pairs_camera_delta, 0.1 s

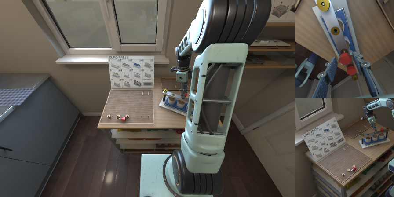R 258 -39 695, 26 74 63, 52 -65 55, 49. Base. Camera 1561, 0 -65 -76

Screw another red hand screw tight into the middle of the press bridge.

position x=+2 y=+1 z=-1 rotation rx=+4.5 ry=-6.0 rz=+5.2 | base forward=+0 left=+0 turn_left=+0.0
